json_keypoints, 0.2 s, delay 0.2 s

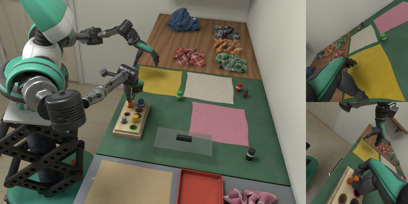R 421 -100 918, -1 0 -100, 33 94 0, 10, tips 15 33 124, 24 57 126, 6 58 125, -10 42 56, -22 42 51. L 527 160 939, 0 0 -100, -100 0 0, 96, tips 15 12 123, 21 -106 124, 4 -106 125, -13 -107 122, -28 -104 102. Base. Camera 327 -1072 1643, 16 78 -60, 99 -16 5
{"right": {"points": [422.2, -100.2, 1038.4, 415.7, -114.2, 918.4, 425.6, -85.8, 918.4], "thumb": [14.8, 32.7, 123.5], "index": [23.5, 57.4, 125.5], "middle": [6.2, 58.1, 124.8], "ring": [-10.0, 42.4, 56.2], "little": [-22.0, 42.0, 51.0]}, "left": {"points": [527.1, 160.0, 1058.5, 469.0, 160.0, 938.6, 585.0, 160.0, 938.5], "thumb": [15.1, 12.0, 123.1], "index": [21.1, -105.7, 124.2], "middle": [4.0, -106.2, 125.3], "ring": [-12.5, -106.9, 121.5], "little": [-28.1, -104.4, 102.2]}, "base": [0.0, 0.0, 0.000]}

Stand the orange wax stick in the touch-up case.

{"right": {"points": [421.6, -99.7, 1026.4, 416.8, -108.9, 906.4, 423.4, -90.1, 906.4], "thumb": [15.9, 45.5, 119.2], "index": [21.9, 49.6, 122.3], "middle": [5.9, 52.5, 122.3], "ring": [-10.5, 41.9, 56.8], "little": [-21.6, 42.0, 50.9]}, "left": {"points": [527.1, 160.1, 1058.5, 469.0, 160.0, 938.5, 585.0, 160.1, 938.5]}}
